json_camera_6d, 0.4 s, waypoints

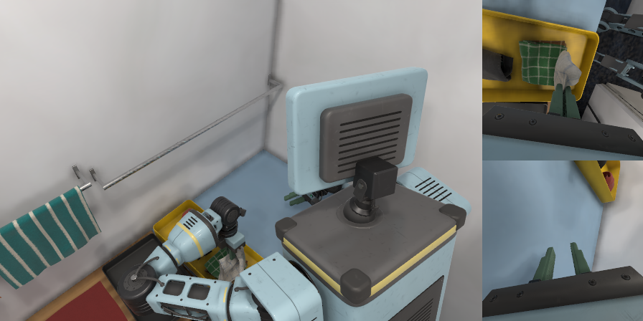R 208 171 1286, -75 41 52, -65 -60 -46, 30. L -34 326 1036, 7 83 56, 68 37 -63, 3. Base. Camera 1099, 2 -72 -70
{"right": {"position": [0.208, 0.171, 1.286], "rotation": [-0.116, 0.684, -0.720, -0.651, -0.600, -0.465], "gripper": 0.030}, "left": {"position": [-0.034, 0.326, 1.036], "rotation": [0.728, -0.427, 0.536, 0.681, 0.367, -0.633], "gripper": 0.003}, "base": [0.000, 0.000, 0.000]}

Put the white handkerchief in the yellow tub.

{"right": {"position": [0.208, 0.171, 1.286], "rotation": [-0.116, 0.684, -0.720, -0.651, -0.600, -0.465], "gripper": 0.030}, "left": {"position": [-0.073, 0.336, 1.100], "rotation": [0.722, -0.466, 0.511, 0.673, 0.301, -0.676], "gripper": 0.003}, "base": [0.000, 0.000, 0.000]}
